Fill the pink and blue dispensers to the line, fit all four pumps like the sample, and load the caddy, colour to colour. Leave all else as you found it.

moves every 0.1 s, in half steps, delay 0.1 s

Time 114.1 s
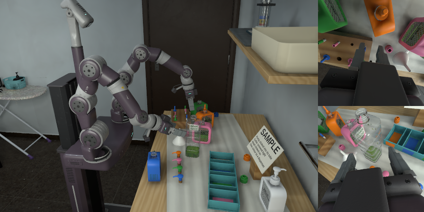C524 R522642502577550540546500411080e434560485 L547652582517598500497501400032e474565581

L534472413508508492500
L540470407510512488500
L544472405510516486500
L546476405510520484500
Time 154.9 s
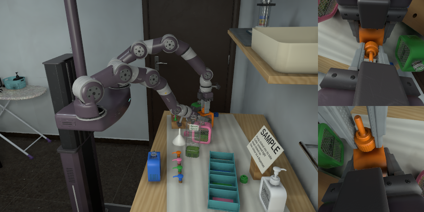C524 R566668582579550536542499409058e484586534 L566657581501600500472500596030e512553581

hold
hold
hold
hold
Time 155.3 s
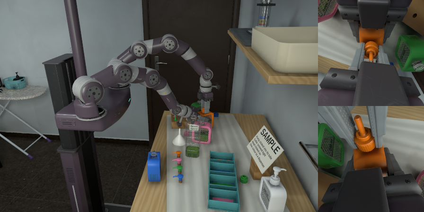C524 R566668582579550536542499409058e484586534 L566657581501600500472500596030e512553581

hold
hold
hold
hold
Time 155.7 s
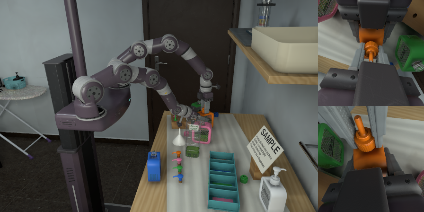C524 R566668582579550536542499409058e484586534 L566657581501600500472500596030e512553581

hold
hold
hold
hold
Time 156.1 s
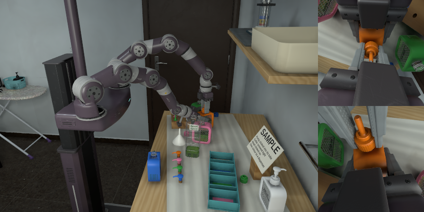C524 R566668582579550536542499409058e484586534 L566657581501600500472500596030e512553581

hold
hold
hold
hold
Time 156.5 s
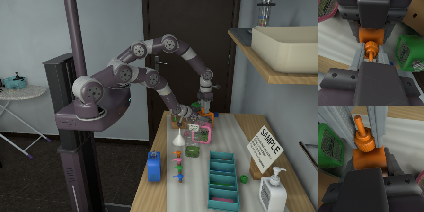C524 R566668582579550536542499409058e484586534 L566657581501600500472500596030e512553581

hold
hold
hold
hold
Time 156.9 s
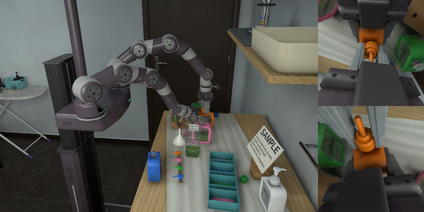C524 R566668582579550536542499409058e484586534 L566657581501600500472500596030e512553581

hold
hold
hold
hold
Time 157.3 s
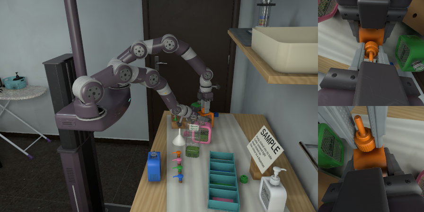C524 R566668582579550536542499409058e484586534 L566657581501600500472500596030e512553581

hold
hold
hold
hold
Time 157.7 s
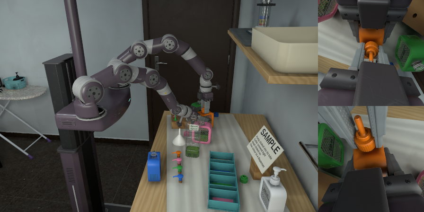C524 R566668582579550536542499409058e484586534 L566657581501600500472500596030e512553581

hold
hold
hold
hold
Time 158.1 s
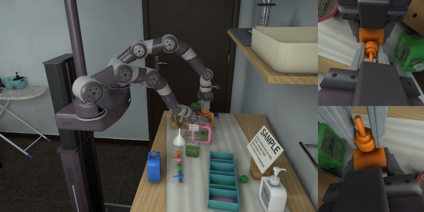C524 R566668582579550536542499409058e484586534 L566657581501600500472500596030e512553581

hold
hold
hold
hold
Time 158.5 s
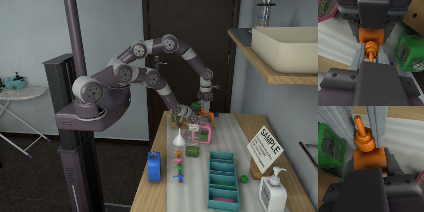C524 R566668582579550536542499409058e484586534 L566657581501600500472500596030e512553581

hold
hold
hold
hold
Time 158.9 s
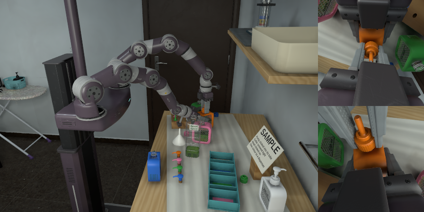C524 R566668582579550536542499409058e484586534 L566657581501600500472500596030e512553581

hold
hold
hold
hold
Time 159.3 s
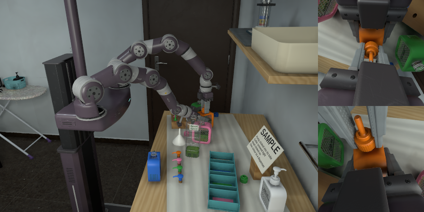C524 R566668582579550536542499409058e484586534 L566657581501600500472500596030e512553581

hold
hold
hold
hold
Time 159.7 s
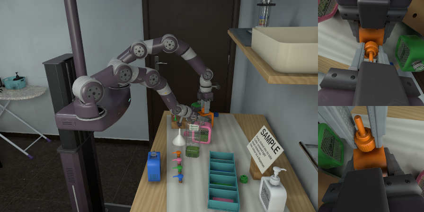C524 R566668582579550536542499409058e484586534 L566657581501600500472500596030e512553581

hold
hold
hold
hold
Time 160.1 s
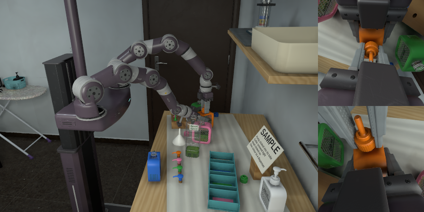C524 R566668582579550536542499409058e484586534 L566657581501600500472500596030e512553581

hold
hold
hold
hold
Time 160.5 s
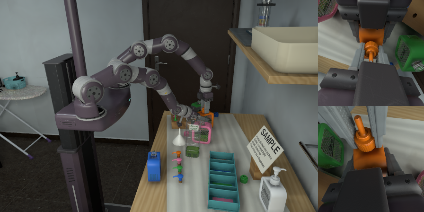C524 R566668582579550536542499409058e484586534 L566657581501600500472500596030e512553581

L492502502500502502520
hold
L496498500
hold
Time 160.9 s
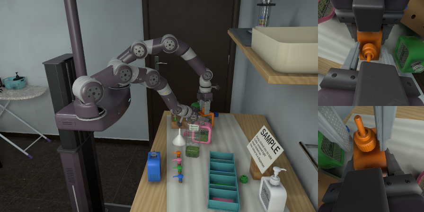C524 R566668582578550537543500410058e485586533 L565658582500600500473500596050e512553581

hold
L498496498500472500500
L498498498500426500500
L498498498500394500500
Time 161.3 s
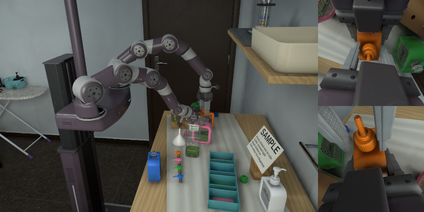C524 R566668582578550537543500410058e485586533 L565657582500600500467500594050e512553581

L498498498500384500500
L498496498500386500500
L498498498500386500500
L498498498500384500500
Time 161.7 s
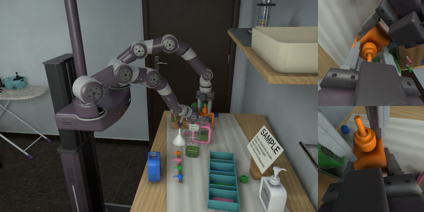C524 R566668582578550537543500410058e485586533 L565657582500600500409500542050e512553581

L496498498500384500500
L496498498500386500500
L498498498500386500500
L498498498500412500500
